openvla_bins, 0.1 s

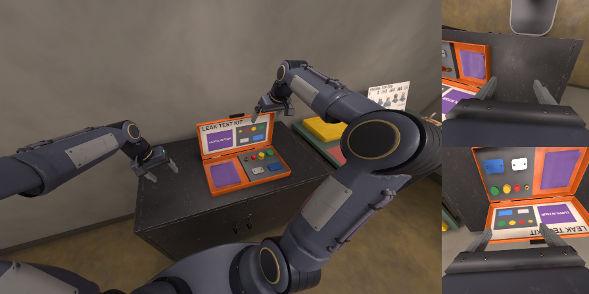R 195 -127 648, -10 44 89, -96 20 -20, 104. L -218 106 573, 25 63 73, -92 39 -2, 80. Base. Camera 651, 0 -71 -70

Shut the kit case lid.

113 120 134 128 128 128 240 128 128 128 128 128 128 185 128 128 128
